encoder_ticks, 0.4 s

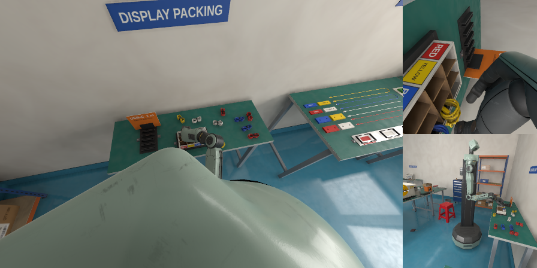R joints -52 -3 115 48 -72 -117, 263 482 874, 37 70 -61, -88 47 2, 20, tips 19 29 149, 20 84 150, 8 52 89, -13 49 80. Torso joints 632. Base. Head 56 59. Camera 68 56 1597, 29 43 -85, 83 -56 0
1456,2010,3352,2596,1232,720,20,19,29,149,20,84,150,8,52,89,-13,49,80,632,0,0,2048,2682,2716

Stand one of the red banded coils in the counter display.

1514,2089,3339,2532,1148,653,23,19,26,149,19,87,150,8,53,89,-13,48,80,632,0,0,2048,2681,2716
